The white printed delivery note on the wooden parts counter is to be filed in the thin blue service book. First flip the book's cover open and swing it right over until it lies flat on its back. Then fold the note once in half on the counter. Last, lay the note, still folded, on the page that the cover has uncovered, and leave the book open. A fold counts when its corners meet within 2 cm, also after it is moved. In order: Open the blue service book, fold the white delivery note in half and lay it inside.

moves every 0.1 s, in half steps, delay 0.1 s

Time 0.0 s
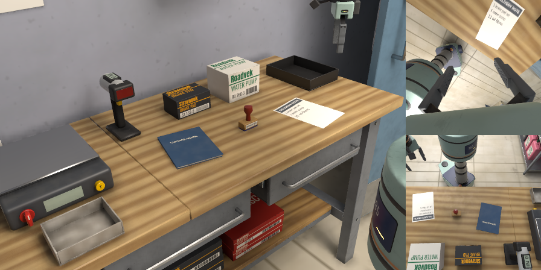C530 R594594533500600500515500599080e610484454

hold
R474510497500508502500
R432530492499520506496
R390548489498530510500
R370558487498536512500
R366558486498536512500
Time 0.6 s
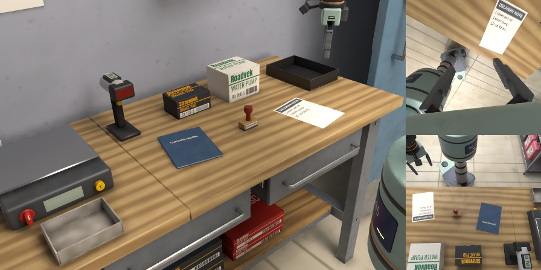C530 R583599532497600499526501596076e606486455

R367556484498538512496
R367556484498538512500
R366558486498538514500
R366558486498536514500
R366558486498536514495
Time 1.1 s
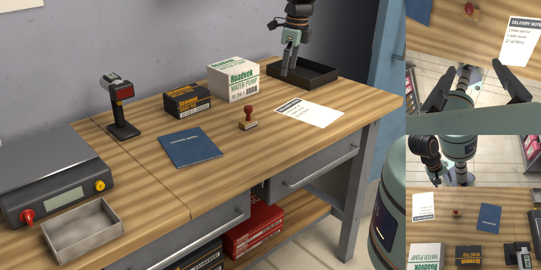C530 R555611529488599500551506586072e594492461

R366556486498536512500
R366556488498538512500
R368556489498538512500
R368558489498538514496
R368558487500538514500
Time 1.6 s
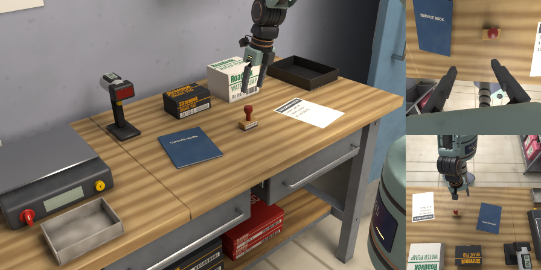C530 R527623526480598502572513569064e580501465

R368556489500538514500
R368556489500538512500
R370556489498536512497
R388562490498532512500
R412568494498526510500
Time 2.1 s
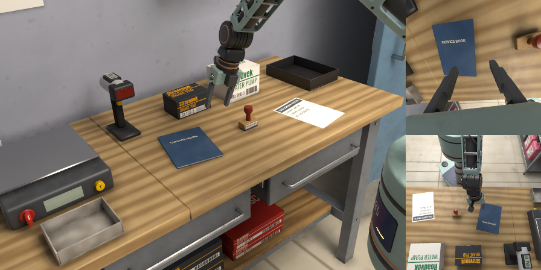C530 R502634524473596507585520549060e563514465

R445574498501518506500
R473578501
R495582503
R507584505
R509568504500500502500
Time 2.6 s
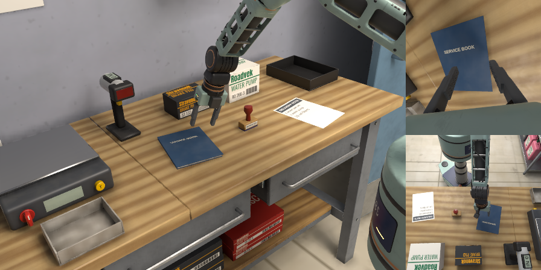C530 R490652524471595510590524538060e553527466

R506540501
R502514500
hold
hold
hold
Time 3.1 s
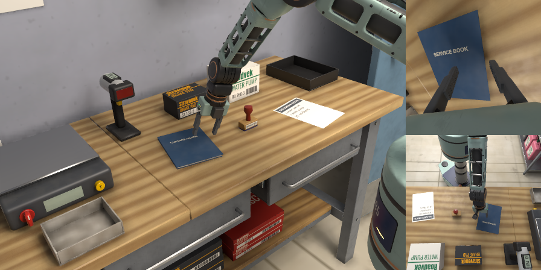C530 R491659524470595510589524538060e553533470

hold
R501502496
R499506494
R499510494
R499512496
R500512498
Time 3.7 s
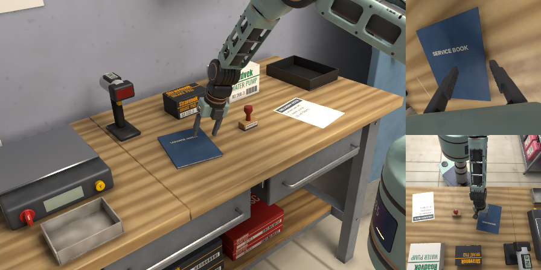C530 R491660523470595510589524538060e553533470

R500512498
R500510500
R500510500
R500512500
R500512500
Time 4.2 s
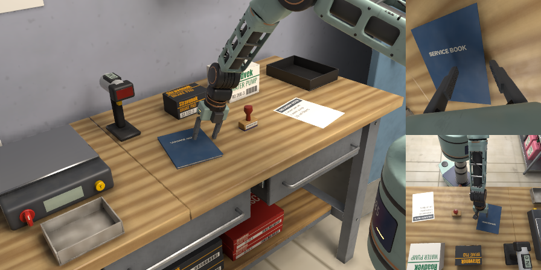C530 R491662523470595510589524538060e552535471

R500512500
R500512500
R500498500
hold
hold
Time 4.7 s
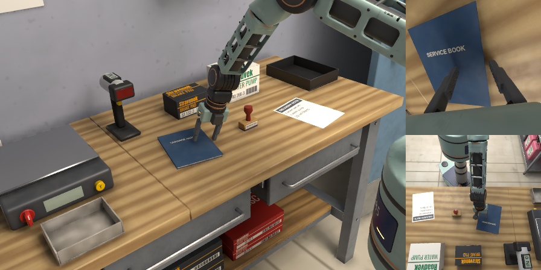C530 R491664523470595510589524538060e552536471

hold
hold
hold
R495500495500498500500
R491500492
R487500492
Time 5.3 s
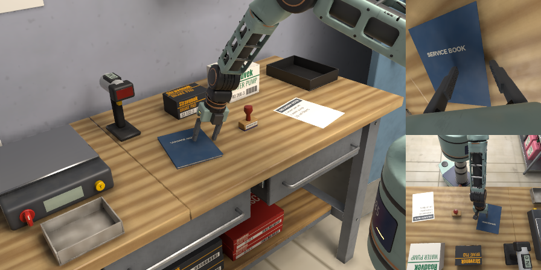C530 R491664523470595510589524538060e552536471

R489500494
R492500497
R494498497
R496494497
R496486497500500500500
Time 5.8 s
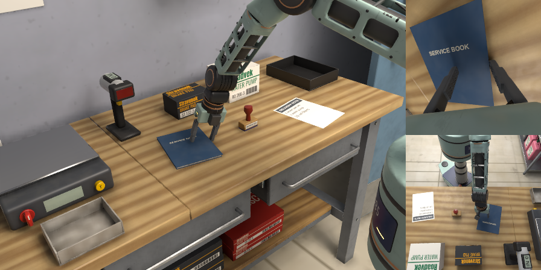C530 R488664522470595510589524538060e551537470

R496468497
R492450497
R483426491
R474408487
R458396482
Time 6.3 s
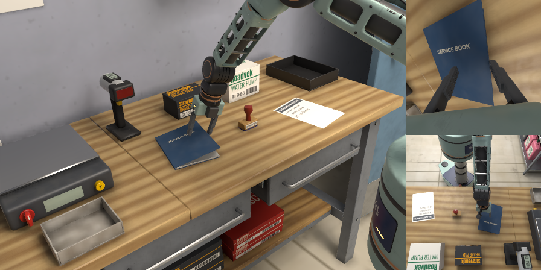C530 R487655521470595510589524538060e551532467

R445392476
R428400469
R420412461500500498492
R418440447503500494500
R421466431504500489480
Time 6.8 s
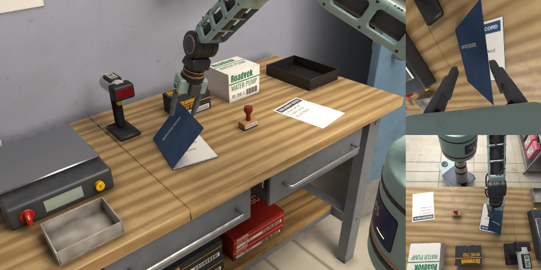C530 R474634515471595510589524538060e548524456

R431494421507500485500
R440508424507500481500
R460510448506500487500
R481506472
R495500493502500498500
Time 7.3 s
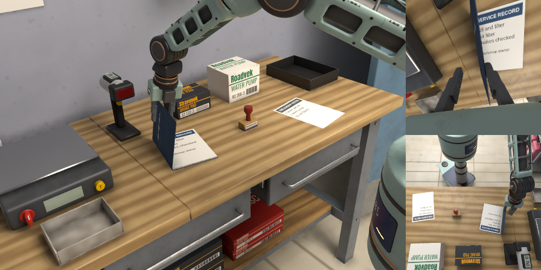C530 R461633502480597514591513539040e538529442

hold
hold
hold
hold
R474504495506500503488
R449510491511500504500
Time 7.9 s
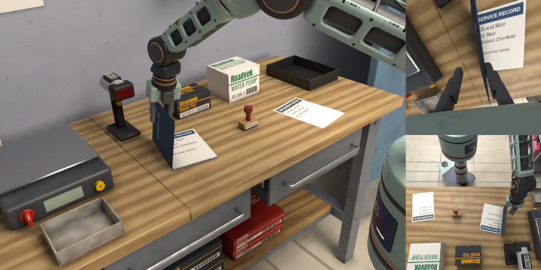C530 R461633501481597515591512539040e537529441

R437516491517502505500
R440520495519502507500
R438526493521502508506
R429534489521502508518
R422544482521502508500
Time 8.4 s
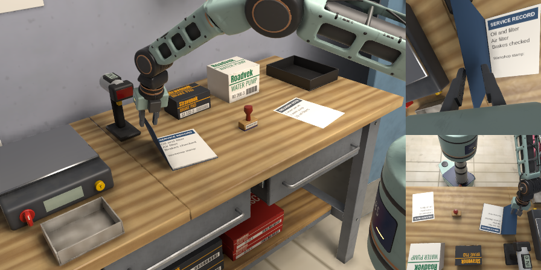C530 R451636500478595523591511539028e532538435

R426554483519502507526
R442558486515502507500
R456562484508500503514
R470558485
R482548487500500500508
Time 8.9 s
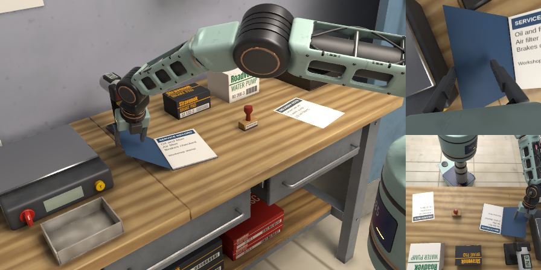C530 R436648496474590536591510540072e525555429

R492538490
R495528493
R493510493
R491492494
R492468497
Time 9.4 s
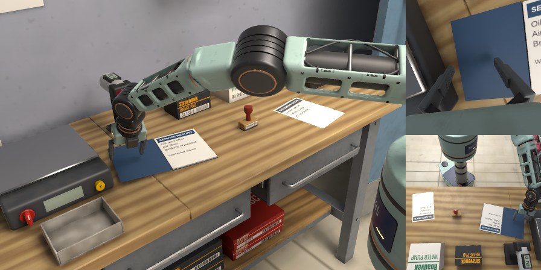C530 R433656494474590536591510540080e524564430

R498456498
R500462500
hold
hold
R500498500
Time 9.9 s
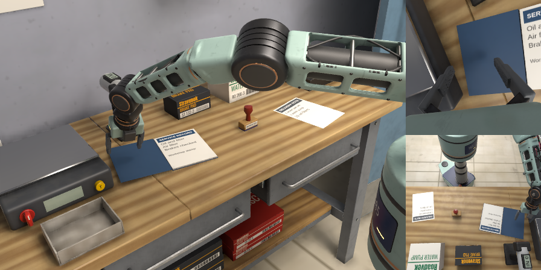C530 R432650494474590536591510540080e524560429

hold
R502498500
R511478504498506500500
R532440514494518501500
R555412524490528500500
R575408534486532500500
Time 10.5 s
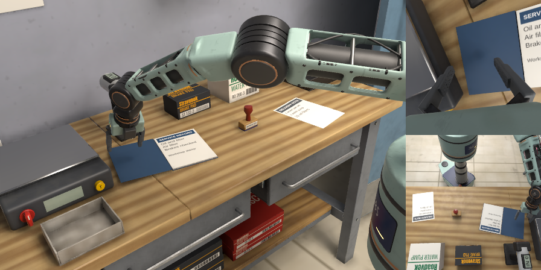C530 R433647495475590536592511537080e524557429

R592430543486532500500
R607458551488528500500
R620480556488526500500
R628494559490524498500
R629498562490524498500
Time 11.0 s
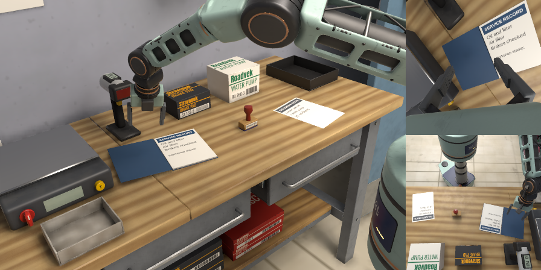C530 R452633503482593532598514515080e530538431

R628500559490524498500
R628500559490524498500e536452535
R630500560490524498500e536458537
R630500560490524498500e537462541
R630500560490524500500e541464546
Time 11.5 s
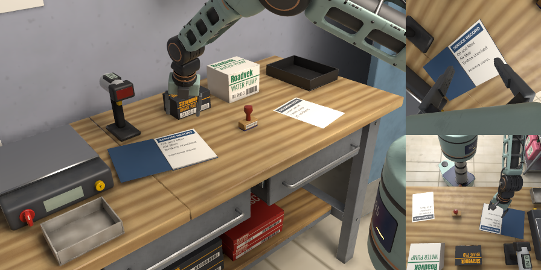C530 R479633516488595528599513497080e538526438

R628500559490524500500e542468550
R628500559490524500500
R626498559490524498500
R628498559490524498500
R627498561490524498500
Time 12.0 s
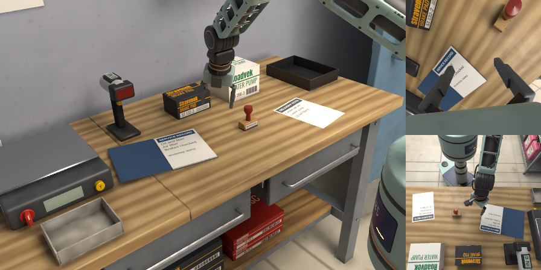C530 R506633528493597523597512479080e547519448

R628500559490524500500
R628500559490524500500
R628500559490524500500
R628500559490524498500
R628500559490524500500
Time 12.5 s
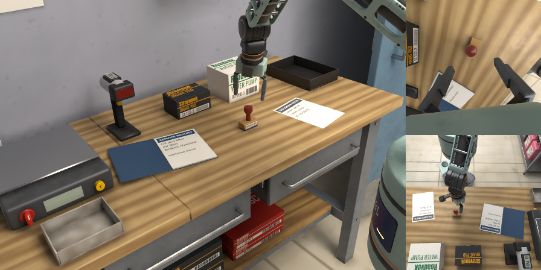C530 R530634540496598517592510463080e557516460

R628500559490524500500
R628498559490524500500
R626502559490524498500
R620510556490524498500
R611524552490522500500
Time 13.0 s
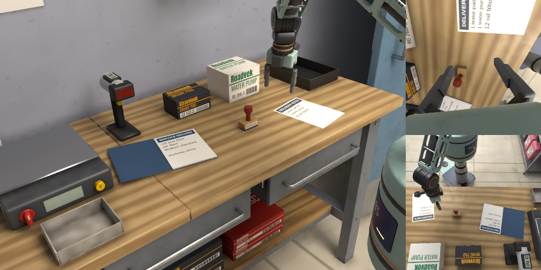C530 R559634554499600509584506445080e568517472

R599540546490520500500
R584556539492518501500
R574572531494516499500
R564584528494514499500
R560592527496514499500
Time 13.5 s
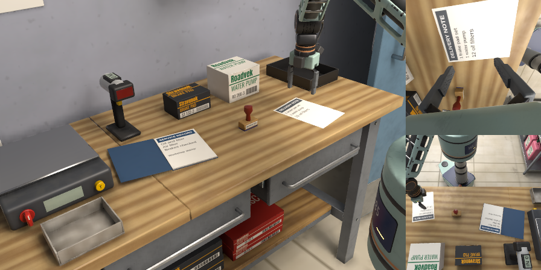C530 R579642563500600503575502434080e576526485

R549578523496512499500
R530550513
hold
hold
hold
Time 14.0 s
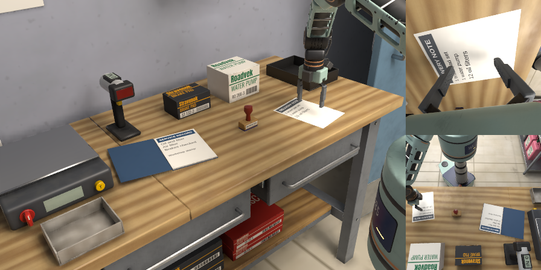C530 R588656567500600500570500428080e580537493

R502500500
hold
hold
R502498500
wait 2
R497518506
R494538511
R494548511
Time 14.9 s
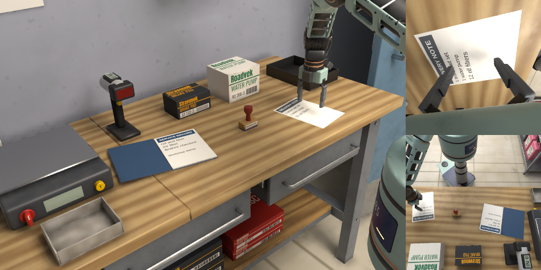C530 R588657568500600500570500428079e580538493

R497540506
R500526500
R500518498
R500516500
R500514500500500500494
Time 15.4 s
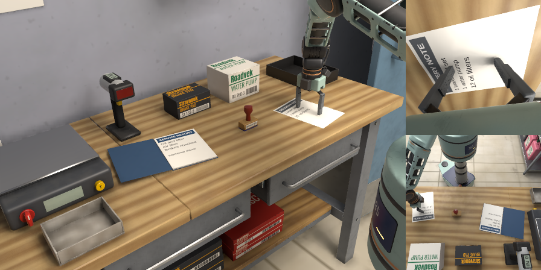C530 R587665569500600500570500428080e580544496

R500510500
R500512500500500500490
R500514500500500500490
R500516498500500500490
R500518498
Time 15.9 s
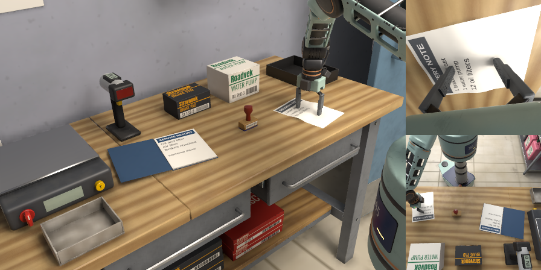C530 R587665569500600500570500428073e580545496

R502514498500500500490
R502516498500500500490
R502510500500500500496
hold
R500508500
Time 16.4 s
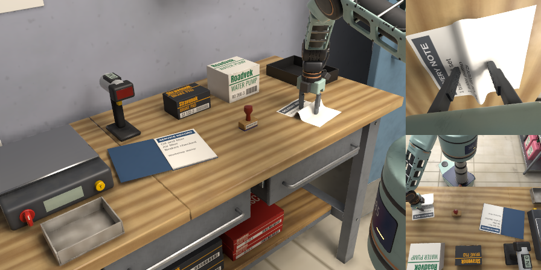C530 R587667569500600500570500428052e580546497

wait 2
R500508500500500500494
R500506500500500500490
R500496498
R502486498500500500495
R500476500
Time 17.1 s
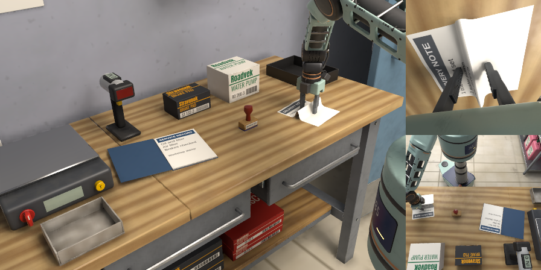C530 R587668569500600500570500428041e580546497

R500466500500500500490
R500458500500500500490
R500452500500500500492
R500448500
R500446500500500500490
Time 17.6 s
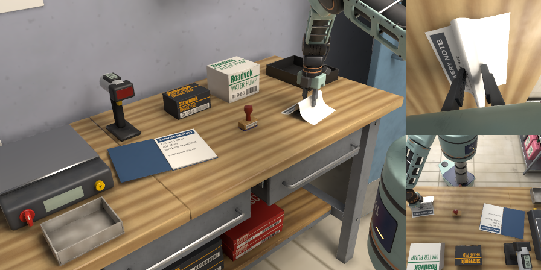C530 R587661569500600500570500428026e580542495

R500450498
R500454500500502500500
R500462500504508503491
R500468502507514507492
R502480500507512507495
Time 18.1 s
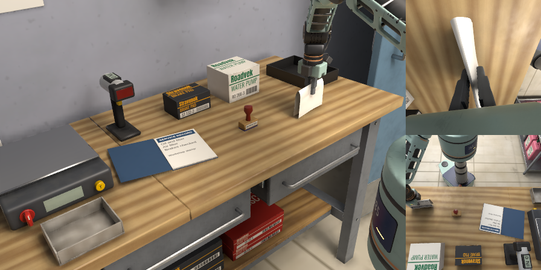C530 R587651569500600501569501428008e580535492

R502488500
hold
hold
R500500500
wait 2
R498500500
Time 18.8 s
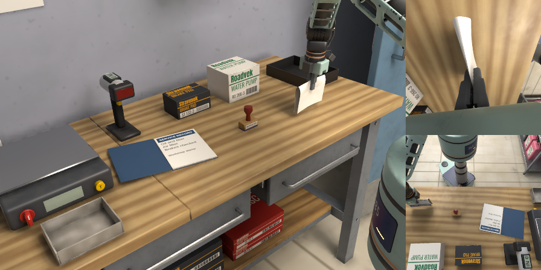C530 R587648569497600504565505424002e582532491

hold
hold
R498502502512504510500e509482495
R497502506525508519500
R497502508534510526500
R497500506536510529500
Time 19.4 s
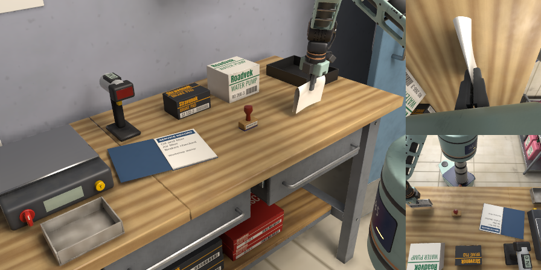C530 R586649569493599509563512423002e583530491

R497506504535508531500
R498510502536504529500
R500512500530502524500e658480524
R502508500523500516500e648496522
R503506496516500511500e637508518
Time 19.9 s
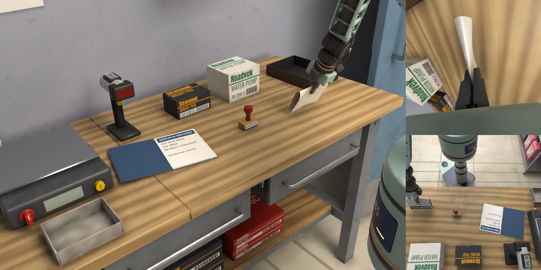C530 R586651570474590534554543427002e606521493

R500520486509498508500
R501524484507498507500e681558520
R501508496512498510500e709582513
R503498505520500516500e734618499
R505496505529500521500e724648485
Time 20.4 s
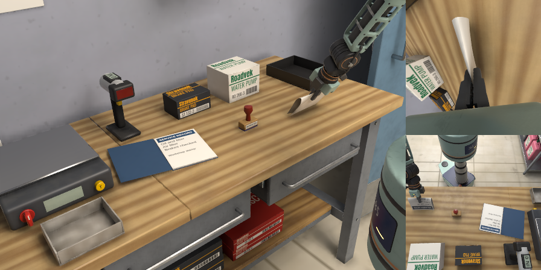C530 R586655568469586541551551431002e639528498

R506512499532500524500
R509524495537500529500e682700457
R510530492538500527500e648702447
R508532487530500524500
R509532485522500516500
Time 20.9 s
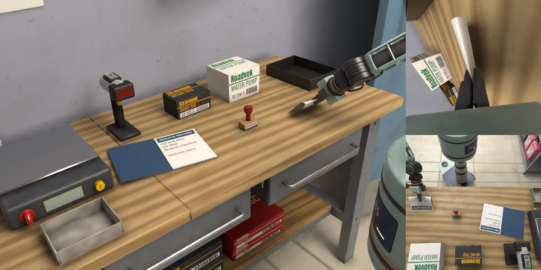C530 R588658568457569558542572445002e680562492

R507532483514500511500
R507530485511500508510
hold
hold
R498502498
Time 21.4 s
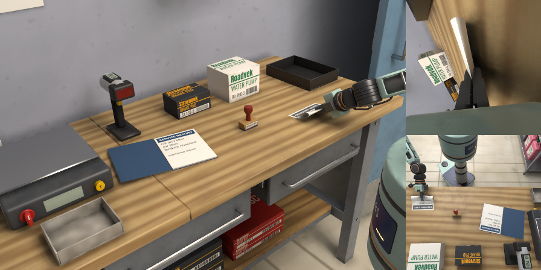C530 R590664565451558566535582454002e691584484

hold
hold
R503496496500500500508
R508488489
R516484478498500500510
